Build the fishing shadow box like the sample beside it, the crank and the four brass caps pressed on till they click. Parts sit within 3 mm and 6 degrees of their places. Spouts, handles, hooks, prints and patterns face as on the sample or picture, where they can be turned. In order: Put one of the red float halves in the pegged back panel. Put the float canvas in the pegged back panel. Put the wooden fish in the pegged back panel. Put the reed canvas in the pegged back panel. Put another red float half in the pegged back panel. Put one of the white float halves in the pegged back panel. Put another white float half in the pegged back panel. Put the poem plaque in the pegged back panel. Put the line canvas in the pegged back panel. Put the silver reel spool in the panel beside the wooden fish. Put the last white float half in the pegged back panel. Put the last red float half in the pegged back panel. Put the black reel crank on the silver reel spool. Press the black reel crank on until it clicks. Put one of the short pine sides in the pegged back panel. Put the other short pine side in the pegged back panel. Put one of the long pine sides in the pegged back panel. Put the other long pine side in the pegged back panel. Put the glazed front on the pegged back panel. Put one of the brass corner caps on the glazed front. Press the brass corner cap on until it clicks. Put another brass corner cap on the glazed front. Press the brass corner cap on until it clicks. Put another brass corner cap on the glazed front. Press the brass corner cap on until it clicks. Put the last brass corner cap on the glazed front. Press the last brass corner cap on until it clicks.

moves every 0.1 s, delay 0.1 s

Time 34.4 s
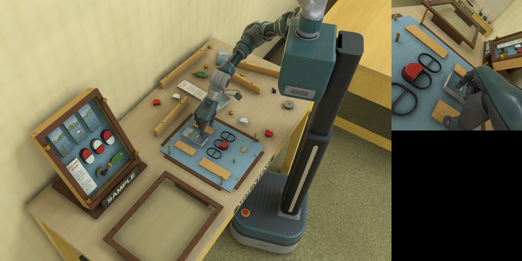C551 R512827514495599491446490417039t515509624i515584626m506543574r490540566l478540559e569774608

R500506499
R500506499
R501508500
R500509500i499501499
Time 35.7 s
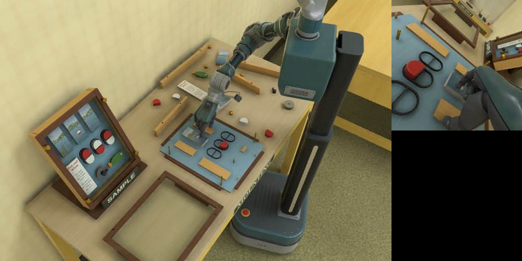C551 R512829514494599490446488417039t515509624i515584625m506543574r490540566l478540559e569774608

hold
R502489500t500501500i500499500
R502477502502500500500t500506500i500494500m500500499r500500499
R500464510502499500500t500512499i501488499m500500497r500500497l501500498
R499460520502498499500t501518498i502482498m500500497
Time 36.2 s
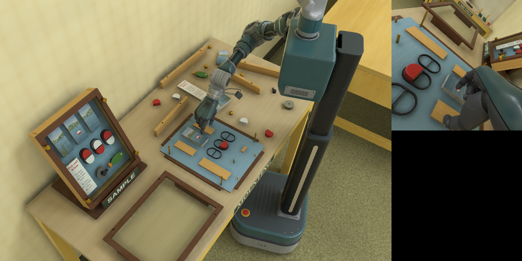C551 R512822515494599491446489416030t515515624i515578625m506543573r490540565l479540559e568771611

R498464536501497499500t500497500i500503500m500500502r500500501l500500501
R498474548501497499500
R498486557502496499500t499490501
R497493559502496499500
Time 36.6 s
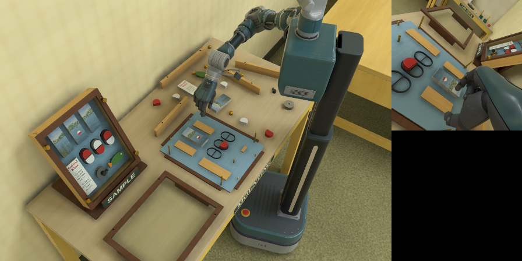C551 R511811534495600493450491414033t515514624i515580625m506543574r490540566l478539560e573757623

R497498559502496498500
R497499559502496498500
R497499559502495499500
R498499560503495499500
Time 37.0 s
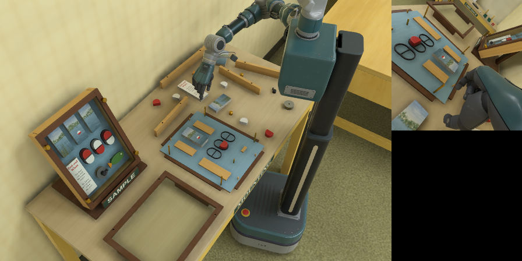C551 R510810558498600495455495411035t515512624i515581625m506543575r490540566l478540560e583747630

R497499560503495499500
R497499559502495499500
R497500559502495499500
R498501559502496499500e507490504
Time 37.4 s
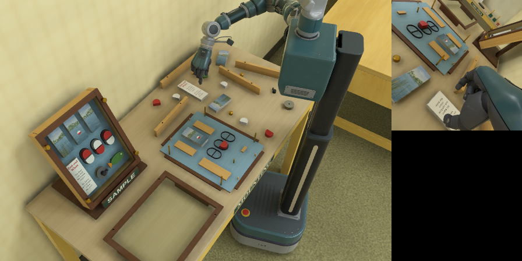C551 R509810583499600498461497408035t515512624i515581625m506543575r490540566l478540560e590742633

R498507558503496499500
R498515555503496499500
R498527542
R499534529501498500500
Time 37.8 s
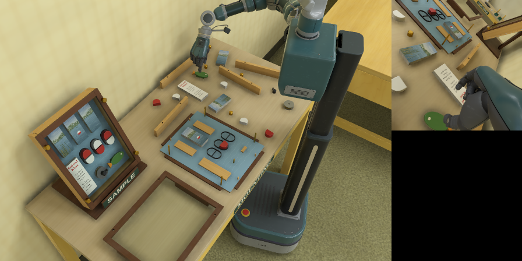C551 R508815605500600500465500406035t515512624i515581625m506543575r490540566l478540560e590742633

R500533515501498500500
R500527506
R500516500
R501506499
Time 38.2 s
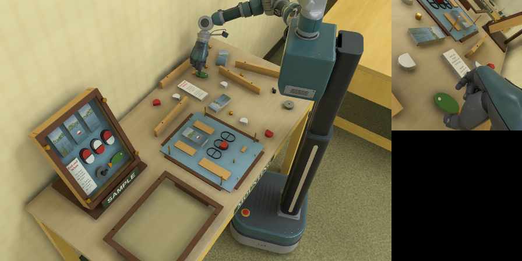C551 R508827609500600501467501406035t515512624i515581625m506543575r490540566l478540560e587747631

hold
hold
hold
R499503498t500506500i500495500
R498507498
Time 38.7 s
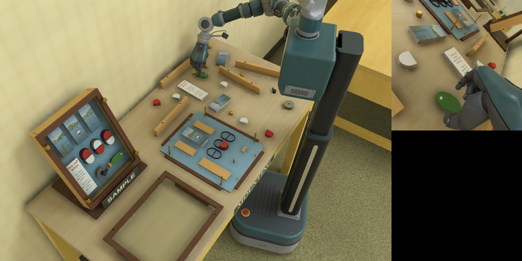C551 R508827609500600501467501406034t515513624i515580625m506543575r490540566l478540560e587748631

R498510498499500500500t500505500i500495500
R500510499t500504500i500495500
R501509499t500504500
R501506499t500504500i500495500
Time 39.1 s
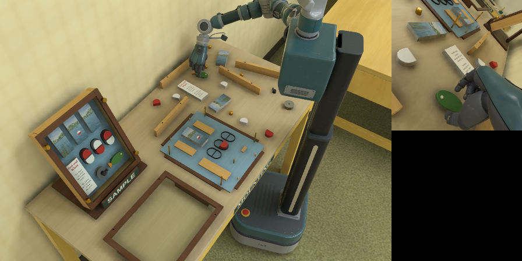C551 R507831609500600500467500406024t515519624i515573625m506543575r490540566l478540560e585750630

R500503498t500504500i500496500
R500501498t500504500i500496500
Rt500502500i500498500
Rt501508498i501492498m500500498r500500498l501500498
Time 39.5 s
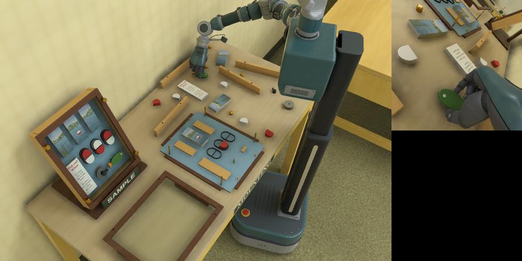C551 R507832609500600500467500406019t515522625i515570626m506543574r490540566l478540560e585751630

R501500499t501515496i502485496m500500497r500500497
Rt501517496i502483496m500500497r500500497l501500497
Rt501517496i502483496m500500497r500500497
R501494499m500500497r500500497l500500498
R501486498m500500497r500500497l500500498
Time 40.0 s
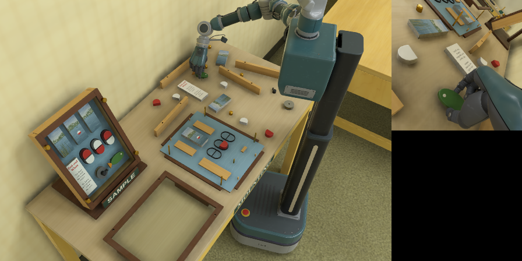C551 R507833609500600500467500406017t515524624i516569625m506543570r490540562l479540556e585750630

R504477491501499500500m500500497r500500497l500500498e505487506
R509473478500495500500e507485507
R515475463500490500500m500500497r500501497l500501498
R520483449500486500500
